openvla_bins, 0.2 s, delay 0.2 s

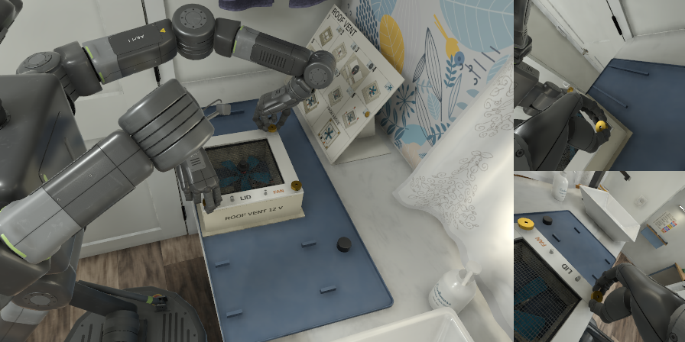R -111 65 905, -2 68 73, 46 66 -60, 15, tips 19 33 124, 24 61 125, 6 63 125, -10 43 56, -22 42 51. L 41 -122 1081, -2 69 73, 99 11 -8, 14, tips 20 -32 124, 24 -59 125, 6 -62 125, -10 -43 56, -22 -42 51. Base. Camera 822, 2 -68 -74

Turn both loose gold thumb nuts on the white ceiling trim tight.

128 129 128 127 148 150 1 128 128 128 128 128 128 128 128 128 128 128 128 128 128 128 128 128 128 128 128 128 0 128 128 128 128 128 128 128 128 128 128 128 128 128 128 128 128 128 128
